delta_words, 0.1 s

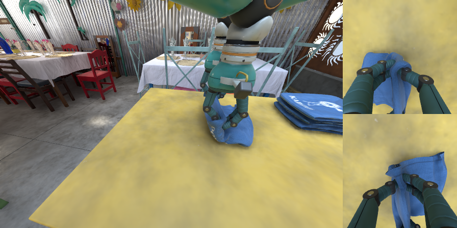R 151 185 389, -1 100 1, 98 1 -21, 1, tips 0 -6 145, 12 11 147, -12 13 145. L 125 190 240, 0 100 0, -98 0 21, 0, tips 0 -1 142, 12 -17 146, -12 -19 145. Base. Head 0 35. Camera 1057, 0 57 82, 100 0 0

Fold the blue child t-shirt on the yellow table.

R left 22 down 20 away 5 tipaway 0 close 1t500523486i500480490m500486494 L left 22 down 21 away 4 tipaway 0t500483489i500518493m500515494
